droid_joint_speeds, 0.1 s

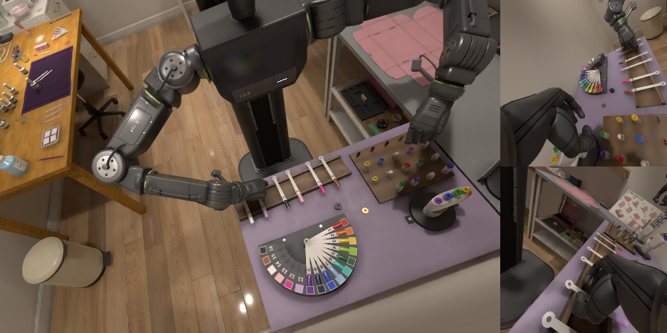R joints 55 62 -85 122 94 -52 -41, 316 -137 24, -17 -1 -98, -4 100 -1, 6, tips 15 26 91, 15 53 91, 5 37 63, -8 34 55, -18 33 50. L joints 111 87 -109 123 105 -56 -21, 417 282 210, 0 0 -100, -59 80 0, 7, tips 14 -25 91, 15 -53 92, 6 -36 63, -8 -34 55, -18 -33 50. Torso joints 694. Base. Camera 684 -107 809, -51 -2 -86, 30 93 -20

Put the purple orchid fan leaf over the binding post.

[-0.05, -0.02, -0.02, -0.07, -0.01, 0.04, -0.07, 0.92, 0.000, 0.000, 0.000, 0.000, 0.000, 0.000, 0.000, 0.000, 0.000, 0.000, 0.000, 0.000, 0.000, 0.000, 0.000, 0.00, 0.00, 0.00, 0.00, 0.00, 0.00, 0.00, 0.92, 0.000, 0.000, 0.000, 0.000, 0.000, 0.000, 0.000, 0.000, 0.000, 0.000, 0.000, 0.000, 0.000, 0.000, 0.000, 0.000, 0.000, 0.000, 0.00]
